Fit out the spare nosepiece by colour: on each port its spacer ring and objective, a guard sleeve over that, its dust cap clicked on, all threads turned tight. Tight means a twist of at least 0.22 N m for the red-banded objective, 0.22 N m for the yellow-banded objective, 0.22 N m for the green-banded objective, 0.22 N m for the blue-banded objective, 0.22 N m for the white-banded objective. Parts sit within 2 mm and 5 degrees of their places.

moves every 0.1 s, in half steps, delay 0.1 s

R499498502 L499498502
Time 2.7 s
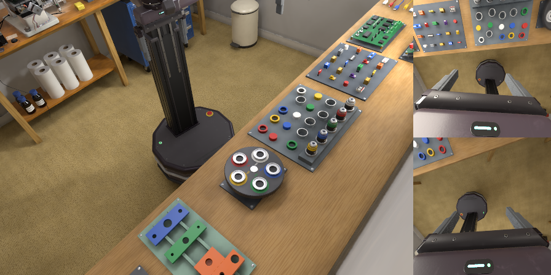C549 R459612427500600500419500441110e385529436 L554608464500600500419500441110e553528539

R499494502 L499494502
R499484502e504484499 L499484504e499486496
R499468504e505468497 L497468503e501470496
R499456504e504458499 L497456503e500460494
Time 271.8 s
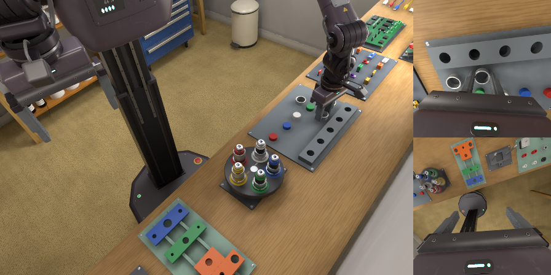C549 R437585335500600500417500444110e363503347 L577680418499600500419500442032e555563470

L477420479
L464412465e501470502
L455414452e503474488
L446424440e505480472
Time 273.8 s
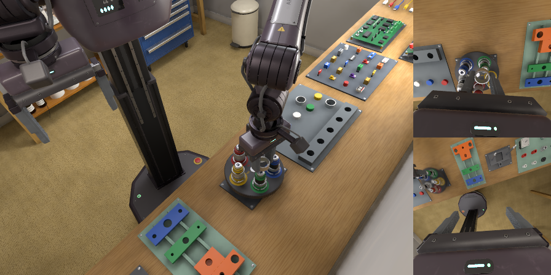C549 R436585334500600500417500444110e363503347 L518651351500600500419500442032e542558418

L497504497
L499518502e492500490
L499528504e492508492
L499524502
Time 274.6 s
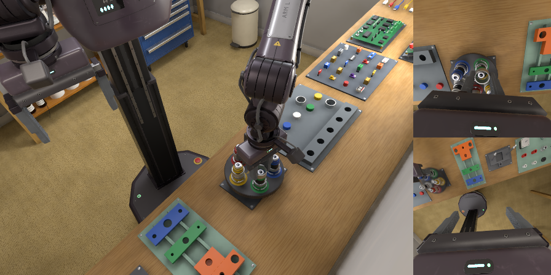C549 R436585334500600500417500444110e363503347 L517657350500600500419500442032e540561416

L499498502
hold
L499502502
L501506504
L501508504
L501506502
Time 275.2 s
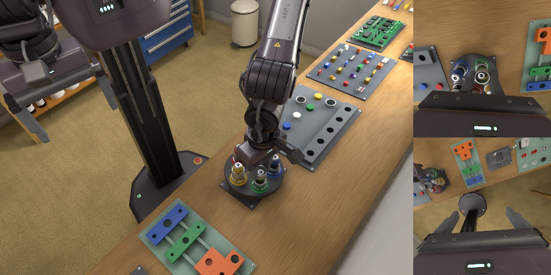C549 R436585334500600500417500444110e363503347 L517658350500600500419500442032e540561416

L499504502
L499504504
hold
hold
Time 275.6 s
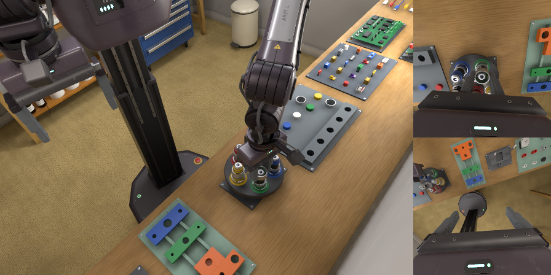C549 R436585335500600500417500444110e363503347 L517659350500600500419500442032e539562415

hold
L499500502
hold
hold
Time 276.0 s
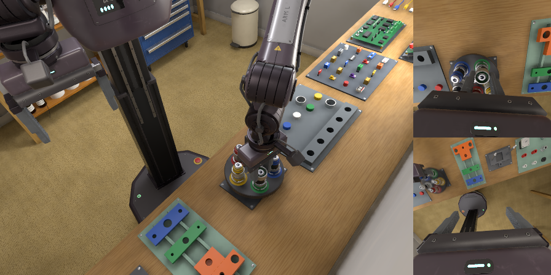C549 R437585334500600500417500444110e363503347 L517659350500600500419500442032e539562415

hold
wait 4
L501498504
hold
hold
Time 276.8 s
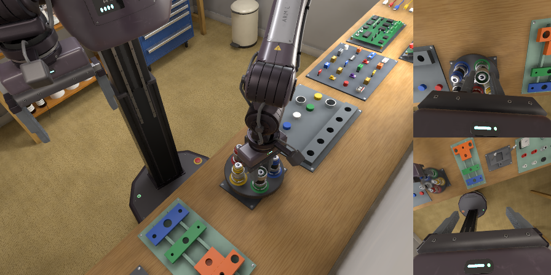C549 R436585334500600500417500444110e363503347 L517659350500600500419500442032e539562416

L499500502
hold
L499504504
L499510504
L499518502
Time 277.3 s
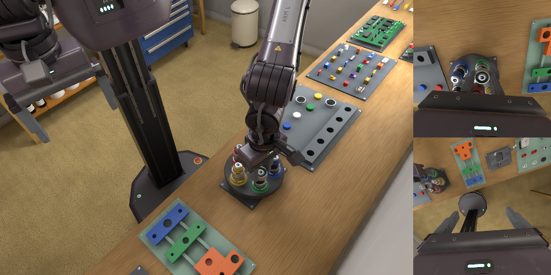C549 R436585334500600500417500444110e363503347 L517660350500600500419499442032e539562416

L499520502
L499518502
L499514502
L499508502
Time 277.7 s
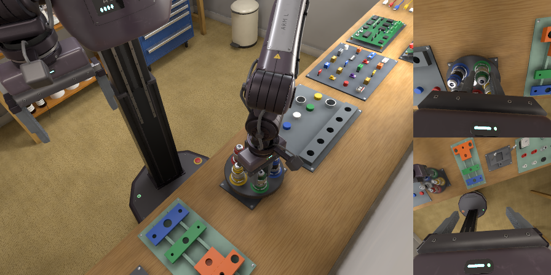C549 R436585334500600500417500444110e363503347 L517664350500600500419500442032e538565415

hold
hold
hold
L499500502
hold
